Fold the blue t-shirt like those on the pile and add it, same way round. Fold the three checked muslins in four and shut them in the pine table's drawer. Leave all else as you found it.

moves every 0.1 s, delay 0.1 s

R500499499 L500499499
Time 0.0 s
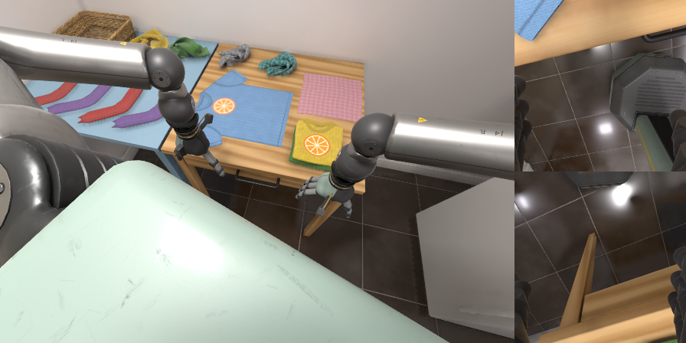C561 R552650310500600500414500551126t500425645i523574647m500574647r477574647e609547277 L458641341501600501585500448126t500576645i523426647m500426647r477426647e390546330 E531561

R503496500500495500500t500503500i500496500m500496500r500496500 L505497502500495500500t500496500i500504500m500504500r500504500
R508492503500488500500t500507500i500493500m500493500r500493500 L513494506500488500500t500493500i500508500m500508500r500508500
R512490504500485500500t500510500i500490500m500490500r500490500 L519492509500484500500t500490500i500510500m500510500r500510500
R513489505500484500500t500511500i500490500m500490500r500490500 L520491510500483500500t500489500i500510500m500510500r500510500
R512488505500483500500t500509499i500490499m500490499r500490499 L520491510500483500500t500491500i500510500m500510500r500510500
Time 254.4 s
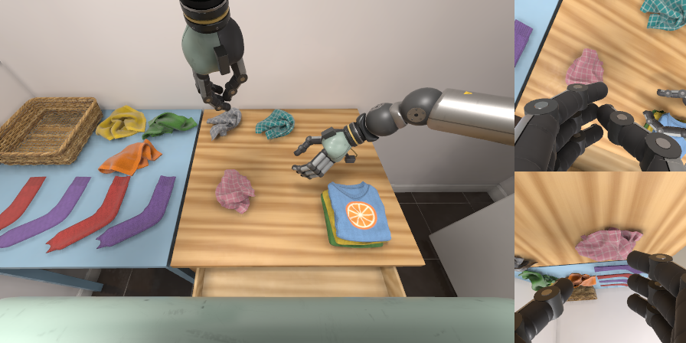C555 R533622350426567500500500400050t500465645i523533647m500533646r477533646e630546291 L485562345500597526593490536000t500506645i523497647m500492648r477497646e423478284 E500554

Lt500499499
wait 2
Li500501500r500501500
Lt500498500
Lt500498500
hold
Lt500499500
Lt500500499i500499500m500504498
Lr500499500
hold
Lt500498499i500500499m500505498r500500499
Lt500497499i500501499
Lr500501500
L500504499500497500500t500499499i500499500m500503498r500499500
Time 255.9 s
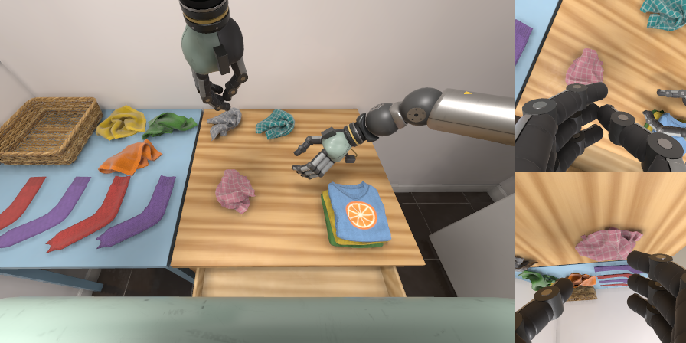C555 R533622350426567500500500400050t500465645i523533647m500533646r477533646e630546291 L485562345500597526593490536000t500506644i523497646m500492648r477497646e423478284 E500554

L501515500499491499500t500508500i500491501m500495499r500491501
L501523500498487498500t500518501i500482501m500486499r500483501e507508515
L501526501497486498500t500521501i500483500m500485499r500483500e507510516
L501525500497486498500i500485500m500486499r500485500e507511518
L502525500497486498500t500509500m500492500e506512518
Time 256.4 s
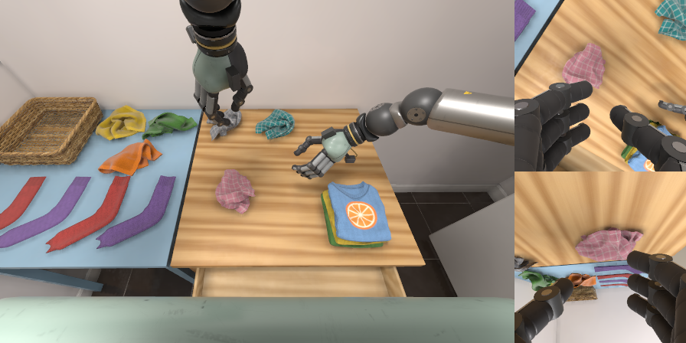C555 R533622350426567500500500400050t500465645i523533647m500533646r477533646e630546291 L486572345498598522584490554024t500521645i523482646m500480647r477482646e425480289 E500554

L501525500498486498500t500503500m500497500
L501525500498485498500
L501524499497485498500
L501524500497486498500
L501525500498486498500
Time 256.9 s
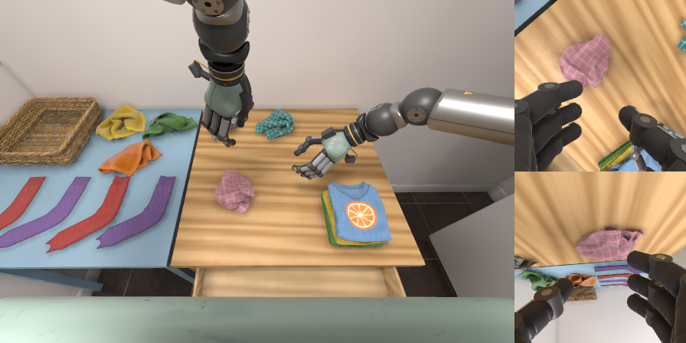C555 R533622350426567500500500400050t500465645i523533647m500533646r477533646e630546291 L488585346496599516567491574034t500527645i523475646m500475647r477475646e428488299 E500554

L501525500498486498500
L501525500498486498500
L501525500497486498500
L502525500497486498500
L502525500498486498500e505517513
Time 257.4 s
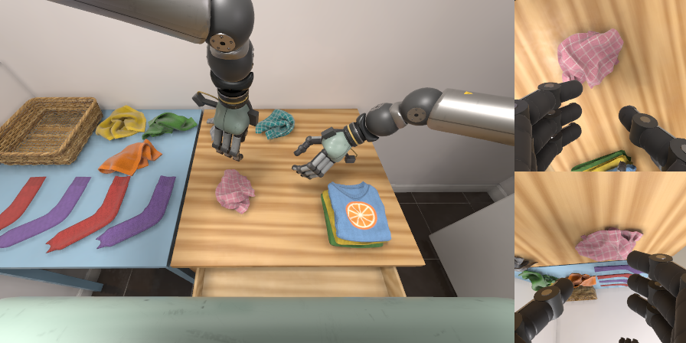C555 R533622350426567500500500400050t500465645i523533647m500533646r477533646e630546291 L489601346496600509542493591034t500527645i523475646m500475647r477475646e430497307 E500554

L501524500498485498500e504517512
L501524500498485498500e502519513
L501525500497486498500e502521513
L501525500497486498500e502521512
L501525500498486498500
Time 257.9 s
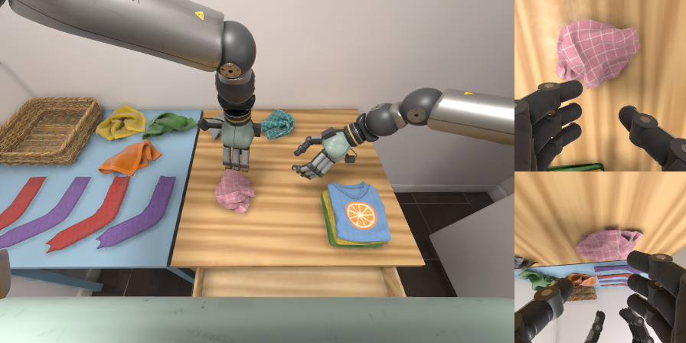C555 R533622350426567500500500400050t500465645i523533647m500533646r477533646e630546291 L490615347498600503515498599034t500527645i523475646m500475647r477475646e432507314 E500554

L502525500498486498500
L504527499499487499500
L507529499500487499500
L508530499500487499500
L508530499500487500500
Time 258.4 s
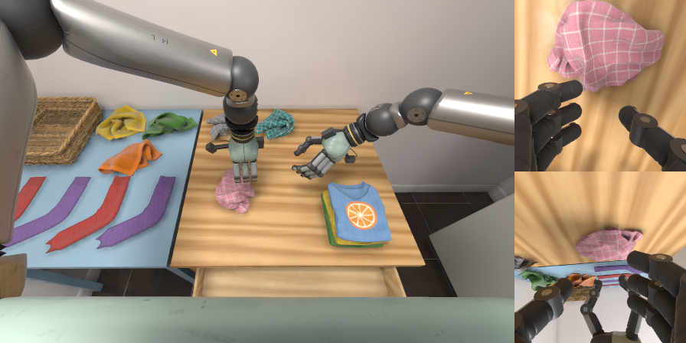C555 R533622350426567500500500400050t500465645i523533647m500533646r477533646e630546290 L493631347500600500488500599034t500527645i523475646m500475647r477475646e433519320 E500554

L506530499501489500500
L503530499501493500500e510521506
L501530499500497500500e509520505
L500531499e508522505
L499525498
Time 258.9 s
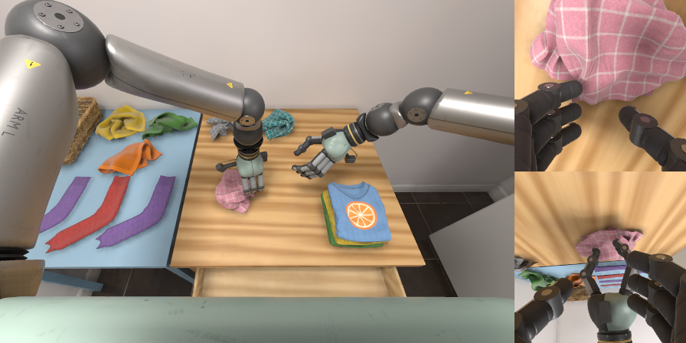C555 R533622350426567500500500400050t500465645i523533647m500533646r477533646e630546290 L496648347500600500474500597034t500527645i523475646m500475647r477475646e439532324 E500554

L499512499
hold
hold
hold
hold
hold
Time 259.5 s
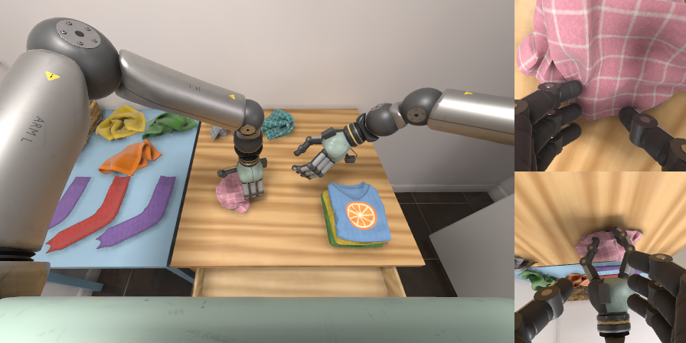C555 R533622350426567500500500400050t500465645i523533647m500533646r477533646e630546290 L496653347500600500474500597034t500527645i523475646m500475647r477475646e440536325 E500554

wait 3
L499500499
L499502500
L499503499
L499502499
L500502499
L500502499
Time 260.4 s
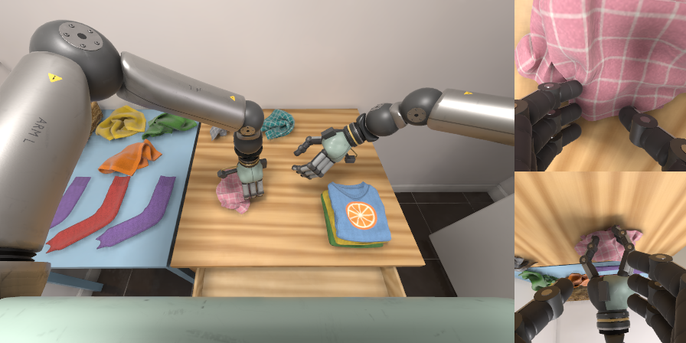C555 R533622350426567500500500400050t500465645i523533647m500533646r477533646e630546290 L496654347500600500474500597034t500527645i523475646m500475647r477475646e440537325 E500554

L499502499
L499502499
L499502499
L499503499
hold
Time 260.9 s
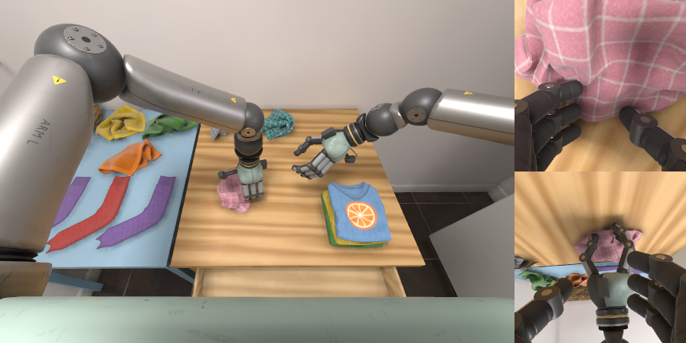C555 R533622350426567500500500400050t500465645i523533647m500533646r477533646e630546290 L496655348500600500474500597034t500527645i523476646m500475647r477475646e440538325 E500554

hold
Li500498501
hold
Li500497502
Lm500499500
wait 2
L499502498t500496500i500502501m500503500r500503500
Lt500495500i500504500m500504500r500505500
Lt500495500i500504500m500504500
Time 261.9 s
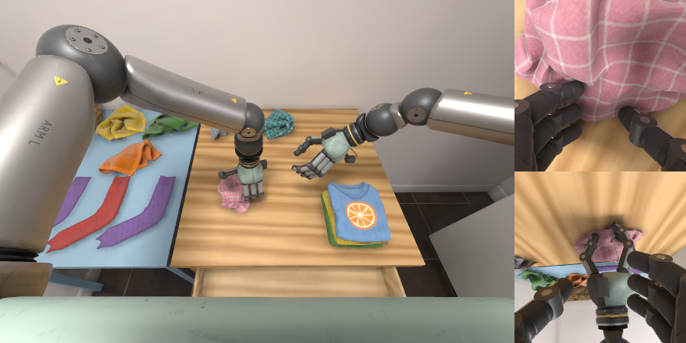C555 R533622350426567500500500400050t500465645i523533647m500533646r477533646e630546291 L496656347500600499474500597032t500525645i523477646m500476646r477476646e441538325 E500554

Lt500495500i500504500m500504500r500505500
Lt500495500i500504500m500504500r500505500
Lt500495500m500504501r500505500
Lt500495500i500504501m500504501r500505500
Lt500495500m500504500r500505500
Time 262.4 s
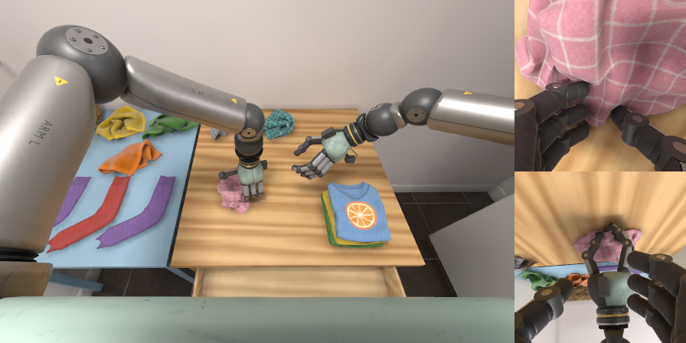C555 R533622350426567500500500400050t500465645i523533647m500533646r477533646e630546291 L496656347500600499474501597020t500518645i523482646m500481647r477484646e441539326 E500554

Lt500495500i500503501m500505500r500505500
Lt500495500i500504500m500505500r500505500
Lt500495500i500504500m500505500r500505500
Lt500495500i500504500m500505500r500505500
Lt500495500i500504501m500505500r500505500
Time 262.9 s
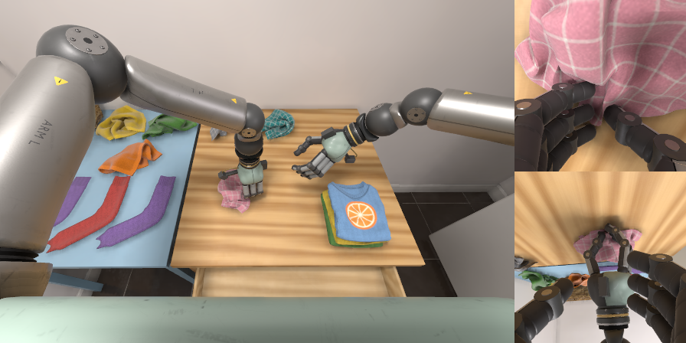C555 R533622350426567500500500400050t500465645i523533647m500533646r477533646e630546291 L496656347500600499474501597007t500512645i523487646m500487647r477491647e441538326 E500554

Lt500494500m500505500r500505500
Lt500494500i500504501m500506500r500505500
Lt500493499i500505500m500502499r500505500
L498502501t500498499i500505500r500504500
Li500506500
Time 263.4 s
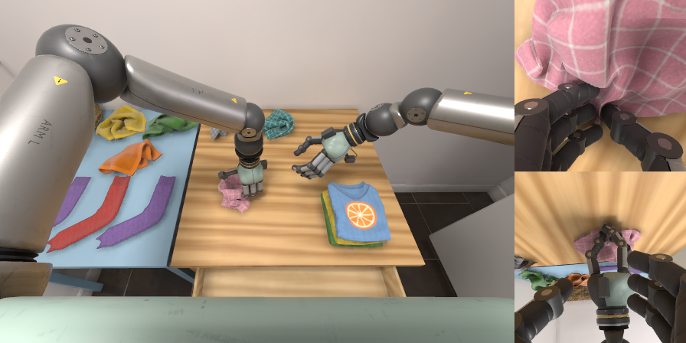C555 R533622350426567500500501400050t500465645i523533647m500533646r477533646e630546291 L496655347500600499474500597003t500509647i523491647m500488648r477498647e441538326 E500554

Li500506500
Lt500494498i500501499r500501499
L499501499t500490496i500501498m500505498r500503498
Lt500488495i500502498m500506498r500504498
L499502499t500489495
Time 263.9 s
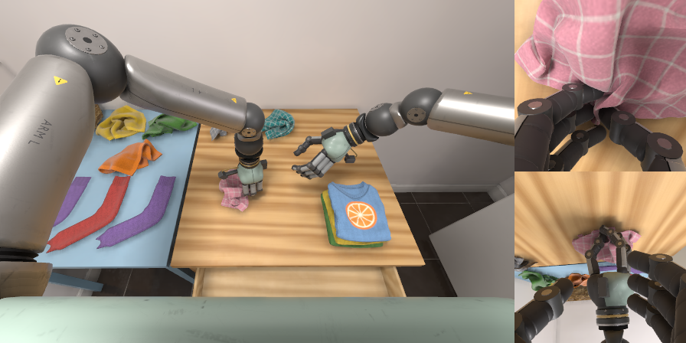C555 R533622350426567500500500400050t500465645i523533647m500533646r477533646e630546291 L496656347500600500474500597002t500507645i523494646m500488647r477501646e441538325 E500554

hold
hold
hold
hold
L499502499
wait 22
L498488499
L498477499
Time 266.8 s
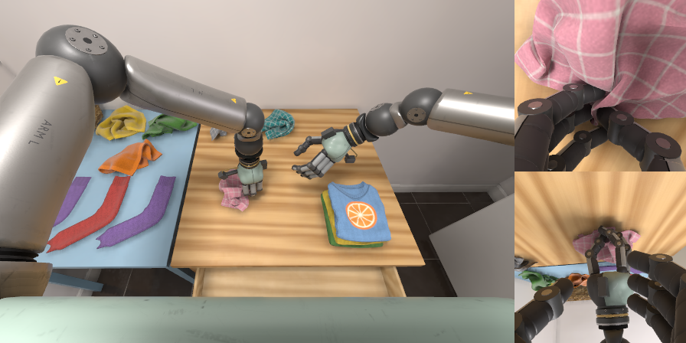C555 R533622350426567500500500400050t500465645i523533647m500533646r477533646e630546291 L496655347500600500474500597001t500506645i523495645m500487647r477503645e441538325 E500554

L498472499501499500500
L497472498
L497471498
L497471498501501499500
L497471499
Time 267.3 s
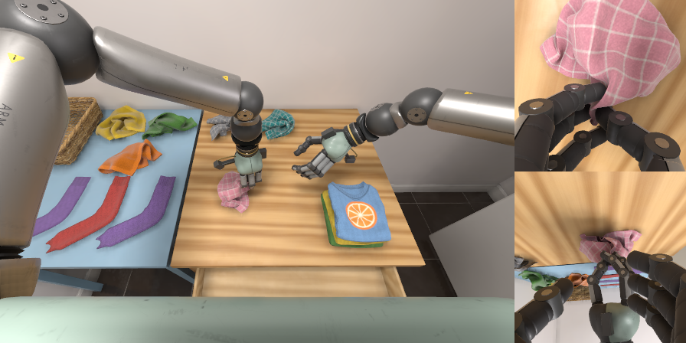C555 R533622350426567500500500400050t500465645i523533647m500533646r477533646e630546290 L495640347500600501474499596001t500504645i523496645m500486648r477503645e436529323 E500554

L496472498501501500500e497480494
L497472498501502501500
L497471498502502500500
L497472498502502500500
L496472498
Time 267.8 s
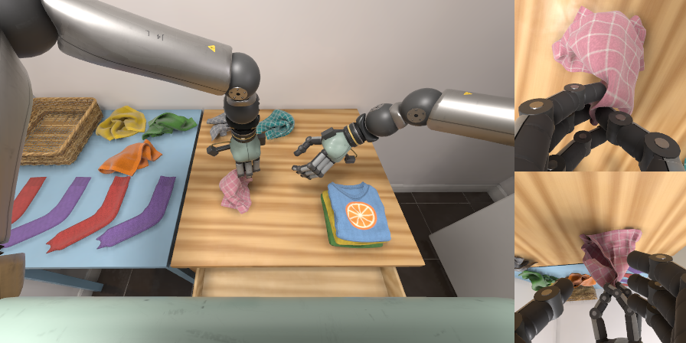C555 R533622350426567500500500400050t500465645i523533647m500533646r477533646e630546290 L494625347500600504477496597001t500504645i523496645m500486648r477503645e432519320 E500554

L497472498501501500500
L496472498502502500500
L497472497502502500500
L497471498
L496472498501501500500e498483489
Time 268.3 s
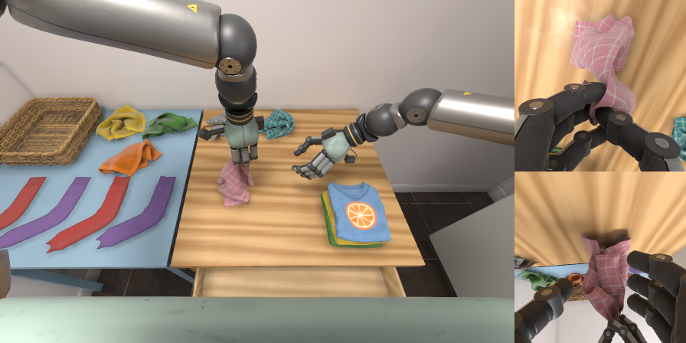C555 R533622350426567500500500400050t500465645i523533647m500533646r477533646e630546291 L492609346500600507480493598001t500504645i523496645m500486648r477503645e429509315 E500554

L497472498502502500500
L496471498502503501500
L496471498502503501500
L496472497503503500500
L496472497503504500500
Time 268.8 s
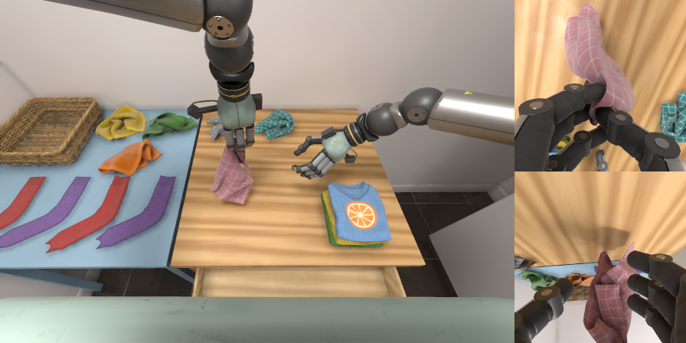C555 R533622350426567500500500400050t500465645i523533647m500533646r477533646e630546291 L491593346500599511484489598001t500504645i523496645m500486648r477503645e426500309 E500554

L496472498502504501500
L496472498502504501500
L496471497503504501500
L496472497503504501500e498485486
L496472497503504500500e498485486
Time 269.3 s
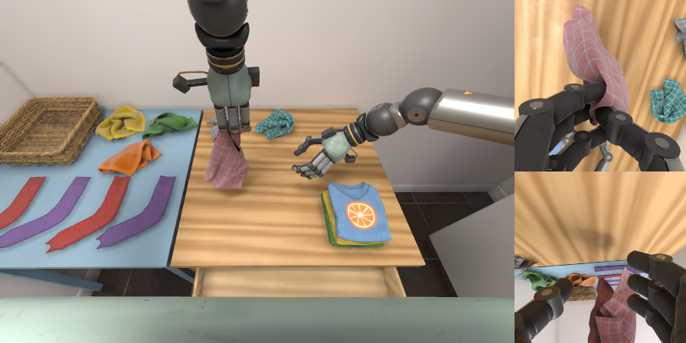C555 R533622350426567500500500400050t500465645i523533647m500533646r477533646e630546290 L489578345500599516492484598000t500504644i523496645m500486648r477503645e423492302 E500554

L496472498503504500500e498486486
L496472498503504501500e501485483
L496473498502503501500e503483480
L497484498501502500500e503488487
L499494498e502496496
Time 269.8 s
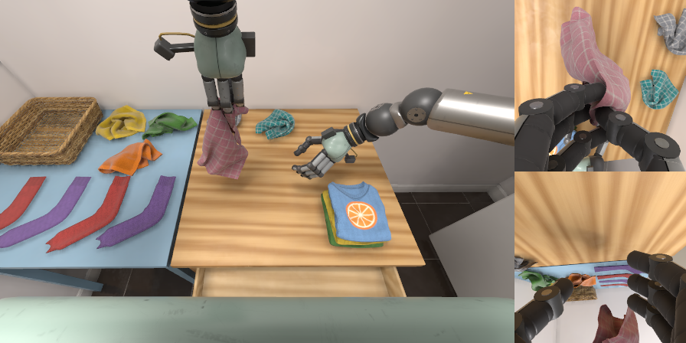C555 R533622350426567500500500400050t500465645i523533647m500533646r477533646e630546291 L488564344500598521499479598000t500504644i523496645m500486648r477503645e423483292 E500554

hold
hold
hold
hold
hold
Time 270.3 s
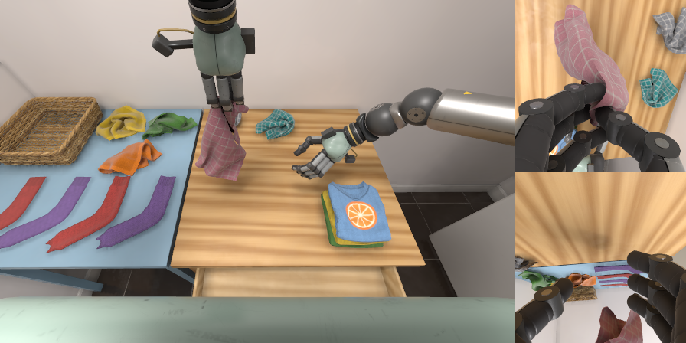C555 R533622350426567500500500400050t500465645i523533647m500533646r477533646e630546291 L488563344500598521499479598000t500504644i523496645m500486648r477503645e423482290 E500554

hold
L498500499
hold
hold
hold
